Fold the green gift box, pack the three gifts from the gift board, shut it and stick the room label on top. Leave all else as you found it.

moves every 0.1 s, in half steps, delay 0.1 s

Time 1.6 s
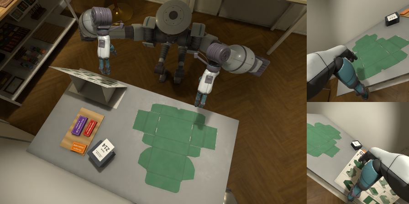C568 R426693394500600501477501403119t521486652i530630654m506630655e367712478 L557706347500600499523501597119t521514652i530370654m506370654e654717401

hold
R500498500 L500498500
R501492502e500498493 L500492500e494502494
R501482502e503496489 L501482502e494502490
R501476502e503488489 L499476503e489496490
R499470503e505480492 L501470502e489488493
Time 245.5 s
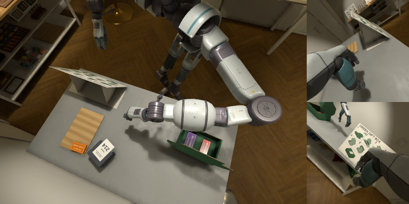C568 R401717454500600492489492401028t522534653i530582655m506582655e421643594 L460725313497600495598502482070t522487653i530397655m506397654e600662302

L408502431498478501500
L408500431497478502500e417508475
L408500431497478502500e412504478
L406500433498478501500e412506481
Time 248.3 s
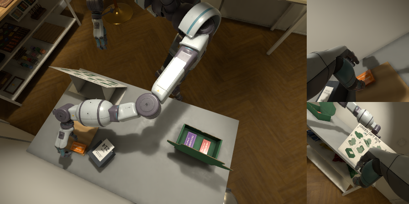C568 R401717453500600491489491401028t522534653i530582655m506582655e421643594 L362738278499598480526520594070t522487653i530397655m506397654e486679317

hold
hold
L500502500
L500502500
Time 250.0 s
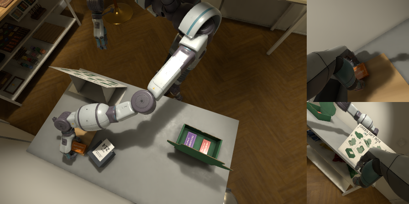C568 R401717454500600491489491401028t522534653i530582655m506582655e421643594 L361752277505600497524501597069t522486653i530397655m506397654e479684324

Li500504500m500505500
Li500505500m500505500
L501512497i500505500m500505500
Li500506500m500505500
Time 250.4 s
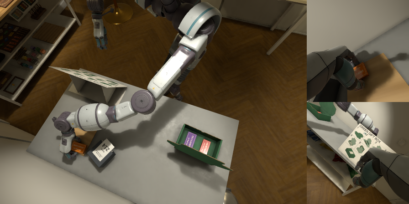C568 R401717454500600491489491401028t522534653i530582655m506582655e421643594 L361753278505600498524501597062t521485653i530403655m506404655e479684324

Li500506500m500505500
Lt500499500i500506500m500505500
Li500507500m500505500
Li500501499m499505500
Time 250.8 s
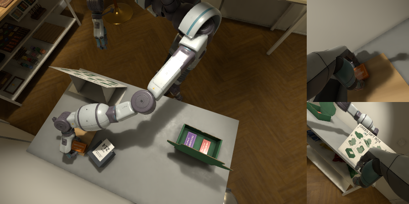C568 R401717454500600491489491401028t522534653i530582655m506582655e421643594 L361753277505600498524501597056t521486653i530409655m506410655e479684324

Lm499501500
Lt501490500i500507499m500501499
Lt501483499i500512498m500503498
Lt502477498i499516497m500506498
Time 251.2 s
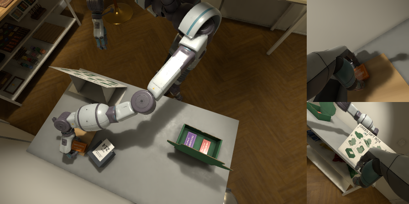C568 R401717454500600491489491401028t522534653i530582655m506582655e421643594 L361753277505600498524501597055t521486653i530409655m506412654e479684324

hold
Li499516497m501507499
hold
Lm501508498
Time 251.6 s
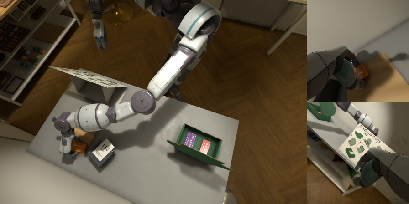C568 R401717454500600491489491401028t522534653i530582655m506582655e421643594 L361752277505600498524501597051t521482653i530411655m506411655e479684324

hold
L501488502
L501444502
L504400500
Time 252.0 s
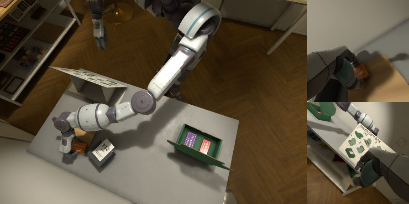C568 R401717453500600491489491401028t522534653i530582655m506582655e421643594 L361748277505600497524502597050t522483653i530412655m506412654e480682323

L517384501e525444469
L533404504500508500500e544454457
L547434505500522500500e571472444
L557466506502532499500e590490440
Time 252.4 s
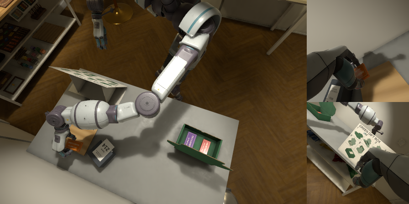C568 R401717454500600491489491401028t522534653i530582655m506582655e421643594 L367728278504600495531503595050t522483653i530413655m506412654e490673314

L561482505502536499500e597498444
L562488507502538499500e599498451
L564492510502540499500e599498455
L564496510503540501500e598500460
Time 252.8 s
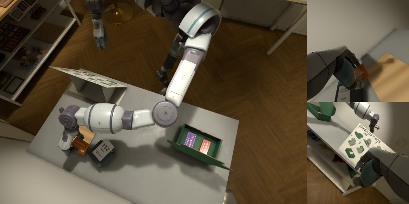C568 R401717453500600491489491401028t522534653i530582655m506582655e421643594 L380725279504600493555504583050t522483653i530413655m506412654e510673303

L565496508503540501500
L565496508504540500500
L565498508504540500500
L563498509503540501500t500480497i500513497m500507498
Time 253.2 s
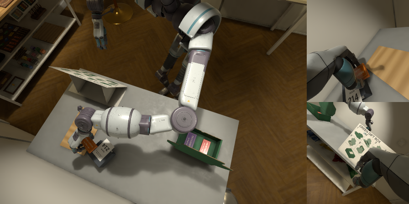C568 R401717453500600491489491401028t522534653i530582655m506582655e421643594 L393724281502600493577503564050t522483653i530413655m506412654e529673297

L563498509502540499500
L563496509502538499500e582490489
L563496509503538501500e581488491
L564496510503540501500
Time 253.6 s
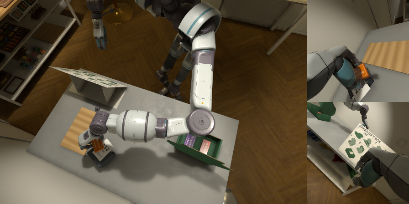C568 R401717453500600491489491401028t522534653i530582655m506582655e421643594 L406724283500600492592503540050t521483653i530413655m506412654e546671294

L565500515503540501500
L569498522503536501500
L578498530503532498500
L588498543503528498500e585488505
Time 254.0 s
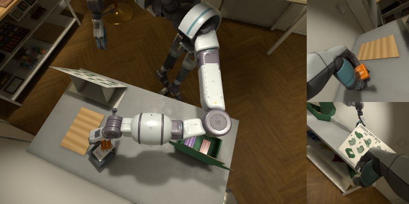C568 R401717453500600491489491401028t522534653i530582655m506582655e421643594 L421723287498600493599503514050t521483653i530413655m506412654e563671294

L594500556503524501500e597486510
L595498562503522501500e594486514
L596500564502522499500e592488517
L594500565503522498500e589486521
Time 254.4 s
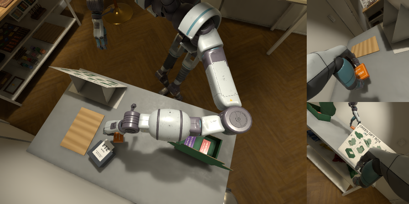C568 R401717453500600491489491401028t522534653i530582655m506582655e421643594 L441723300496600493600504498050t521483653i530413655m506412654e583668297

L594502567503522498500e584484524
L593500566502522499500
L596502566502522499500
L597500561503522498500
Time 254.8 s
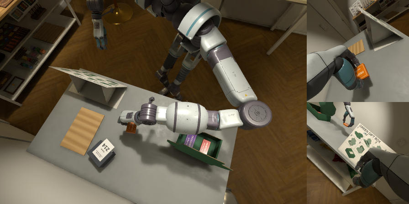C568 R401717453500600491489491401028t522534653i530582655m506582655e421643594 L461723313495600493598503482050t521483653i530413655m506412654e602664303

L601500552503522498500t502480498
L606502533503518498500
L610504509502512499500
L611504487502506499500
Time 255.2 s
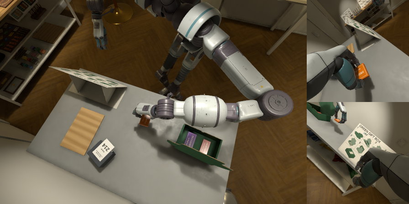C568 R401717453500600491489491401028t522534653i530582655m506582655e421643594 L482723320495600494595503470050t521483653i530413655m506412654e622658313

L609504472502504499500
L608506463503504498500e584468571
L606508460503504498500e577474571
L605506458502504499500
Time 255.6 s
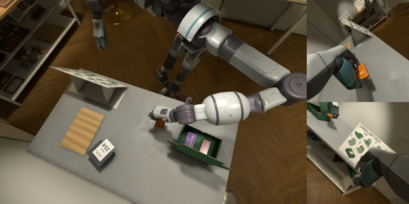C568 R401717453500600491489491401028t522534653i530582655m506582655e421643594 L505725314495600495594503467050t521483653i530413655m506412654e640651328

L607504457499504498500
L607508457501504497500
L602508453502506499500
L602512448502506499500e537496550
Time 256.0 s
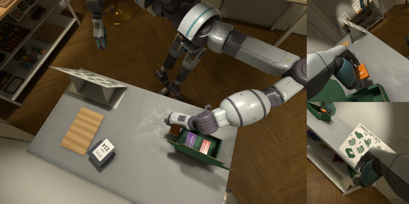C568 R401717454500600491489491401028t522534653i530582655m506582655e421643594 L527726305494600495593503463050t521483653i530413655m506412654e651646342

L600514445499506498500
L598516442499508498500
L597516440501508497500
L575512453501506497500
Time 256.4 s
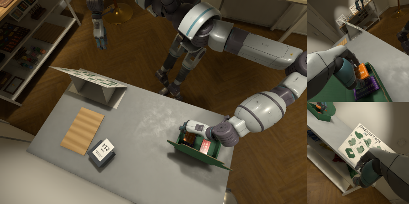C568 R401717453500600491489491401028t522534653i530582655m506582655e421643594 L548729293494600496591504458050t521483653i530413655m506412654e656646349

L537506476
L508502493
hold
hold
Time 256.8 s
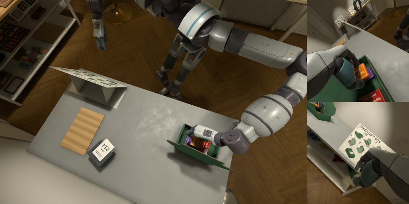C568 R401717453500600491489491401028t522534653i530582655m506582655e421643594 L553730290495600496590503457050t521483653i530413655m506412654e656646350

hold
hold
L502500499
hold
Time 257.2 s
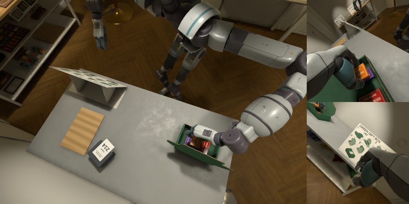C568 R401717453500600491489491401028t522534653i530582655m506582655e421643594 L553730290495600496590503457050t521483653i530413655m506412654e656646350

hold
hold
L483530487
L469562475
L472580477
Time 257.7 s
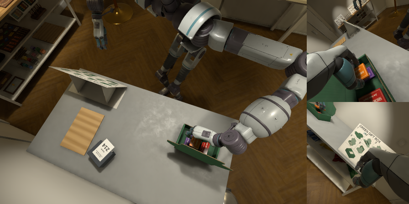C568 R401717454500600491489491401028t522534653i530582655m506582655e421643594 L550736288495600496590503457050t521483653i530413655m506412654e653647345

L489576490e481518472
L500560500
L502540503t502485498i499509498m500506498
L504520502t500495500i500503500m500502500
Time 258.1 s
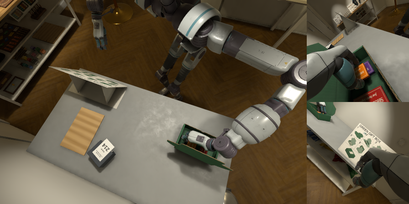C568 R401717453500600491489491401028t522534653i530582655m506582655e421643594 L548749286495600496590503457050t521483653i530413655m506412654e650650340

Lt499500500i500499500m500499500
Lt499500500
Lt500500499i500499500m500499500
Lt500501500m500499500
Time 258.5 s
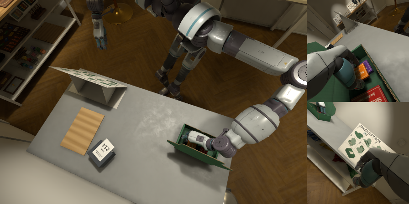C568 R401717453500600491489491401028t522534653i530582655m506582655e421643594 L548750286495600496590503457054t521485653i530411655m506411655e650650340

Lt500502500i500497500m500497500
Lt500505500i500492499m500491499
Li500488499m500489500
Lt500502500i500491500
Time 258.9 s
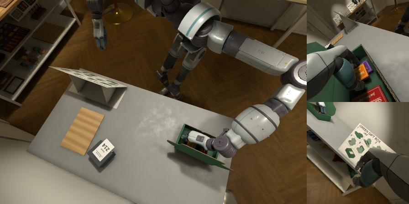C568 R401717453500600491489491401028t522534653i530582655m506582655e421643594 L549750286495600496590503457066t521489653i530403655m506402654e650650340

Lt500499500
Lt501497500i499500500
Lt501496500
Lt500497500
hold
Lt500499500
hold
L500496500
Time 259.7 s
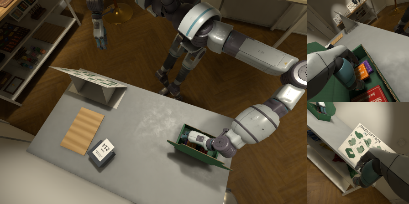C568 R401717453500600491489491401028t522534653i530582655m506582655e421643594 L549750286495600496590503457066t521486653i529399655m505399655e650650340

L501478502
L505462504
L519466512502498499500
L531482521503494498500
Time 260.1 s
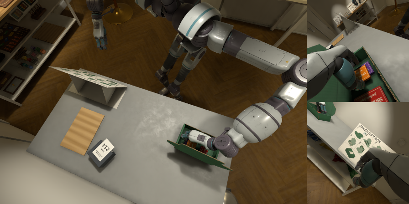C568 R401717453500600491489491401028t522534653i530582655m506582655e421643594 L550744287495600496590502458066t521485653i529399655m505399655e652648343

L539492526506492499500
L543496526506490499500
L544500527506490499500
L541500529505492497500e525492541
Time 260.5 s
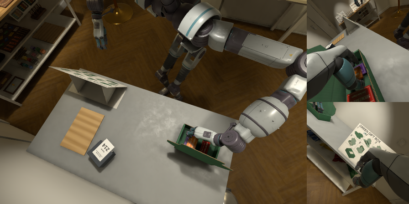C568 R401717453500600491489491401028t522534653i530582655m506582655e421643594 L559743293497600500593503464066t521485653i529399655m505399655e657645351

L531500533503494498500e520494537
L521500539
L516500542
L515498540
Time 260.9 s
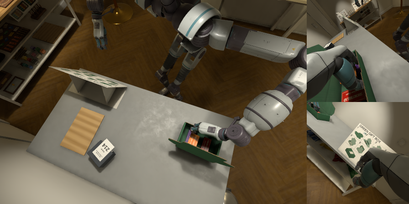C568 R401717453500600491489491401028t522534653i530582655m506582655e421643594 L564743301497600501594503467066t521485653i529399655m505399655e661643359

L515500540500498500500i501500500
L516500542
L516500542
L514494538502498499500
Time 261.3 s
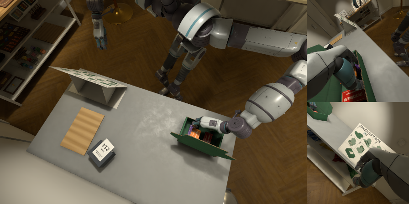C568 R401717453500600491489491401028t522534653i530582655m506582655e421643594 L568743309497600500595503468066t521485653i530399655m505399655e664640367

L504464519502492499500
L493430497499488498500
L480416493499486498500
L464420503501484497500
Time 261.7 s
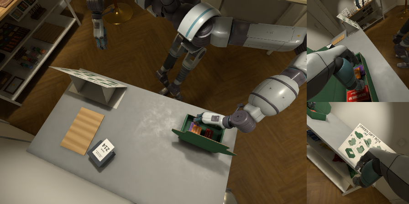C568 R401717453500600491489491401028t522534653i530582655m506582655e421643594 L567731311499600500597501475066t521485653i530399655m506399655e666635373

L442434509501484497500
L432450510501486497500
L450474506500492500500
L482492501
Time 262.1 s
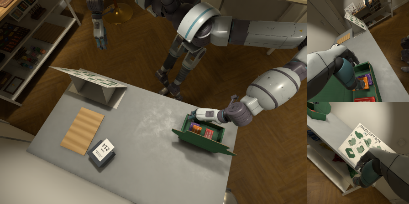C568 R401717454500600491489492401028t522534653i530582655m506582655e421643594 L555720313501600500599499484066t521485653i530399655m506398655e664630370

hold
hold
hold
hold
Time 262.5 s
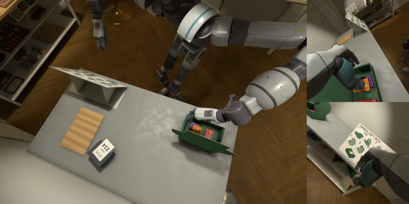C568 R401717454500600491489491401028t522534653i530582655m506582655e421643594 L555720313500600500599500484066t521485653i530399655m506398655e664630371

L497500499
hold
hold
hold
B499501501
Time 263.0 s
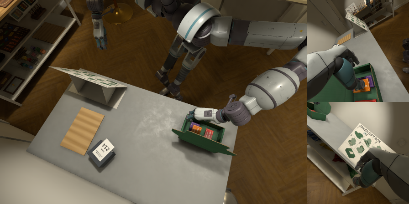C568 R401717453500600491489491401028t522534653i530582655m506582655e421643594 L555720313500600500599500484066t521485653i530399655m506398655e664630370

B496504503
B492508507
B488512511
B484515514
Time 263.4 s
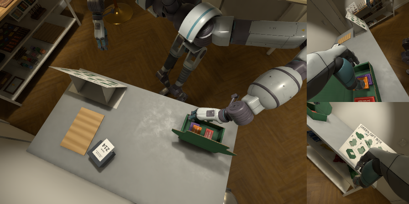C568 R405718451500600491491491401028t522534653i530582655m506582655e423643591 L561720313500600500599500486066t521485653i530399655m506398655e670630372

L504500500 B479519517
B475523521
B472526524
B470529527
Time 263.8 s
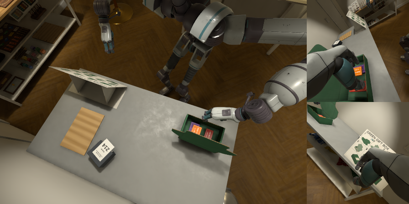C568 R420717442501600491497491400028t522534653i530582655m506582655e429643583 L584720314500600500600500492066t521485653i530399655m506398655e689630380

B467531529
B464533531
B462535533
B461537534
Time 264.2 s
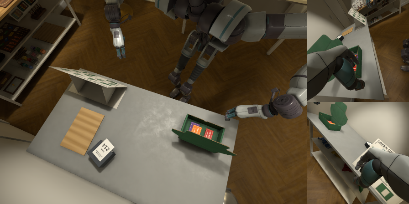C568 R442717430501600492506492401028t522534653i530582655m506582655e439643572 L618720318500600500600500501066t521485653i530399655m506398655e716630393

B459538535
B459538535
L500500500 B459538536
B459538535
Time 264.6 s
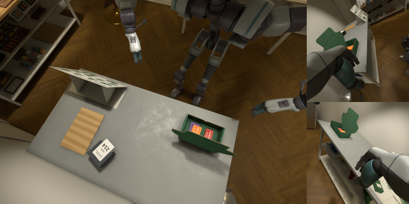C568 R470717420502600492516492402028t522534653i530582655m506582655e452643560 L656720326500600500599500511066t521485653i530399655m506398655e746630411

B459537535
B461536533
B463534532
B465533530
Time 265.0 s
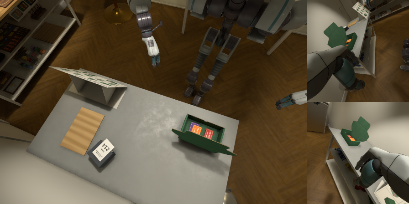C568 R498717413503600492526492404028t522534653i530582655m506582655e466643551 L692720338500600500598500521066t521485653i530399655m506398655e773630431

B467530529
B470528526
B474525523
B478522520
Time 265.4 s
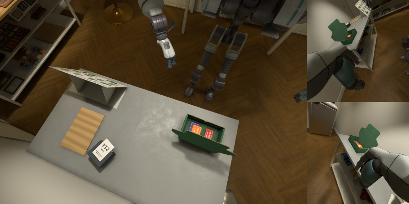C568 R520717409503600492533492406028t522534653i530582655m506582655e477643544 L719720349500600500596500529066t521485653i530399655m506398655e792630448

B481518517
B485514513
B489510509
B493506505
